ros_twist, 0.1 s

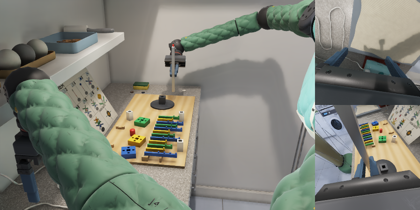R 613 -674 184, 3 87 -50, 100 -4 0, 13. L 808 302 245, 0 0 -100, 0 100 0, 110. Base. Camera 488 787 642, 13 -91 -40, -99 -14 -2

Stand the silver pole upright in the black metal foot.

right_twist: {linear: {x: 0.065, y: 0.023, z: -0.005}, angular: {x: 0.00, y: 0.00, z: 0.00}}
right_gripper: {position: 0.000}
left_twist: {linear: {x: -0.004, y: 0.001, z: 0.003}, angular: {x: 0.00, y: 0.00, z: 0.00}}
left_gripper: {position: 0.110}
cmd_vel: {linear: {x: 0.000, y: 0.000}, angular: {z: 0.00}}
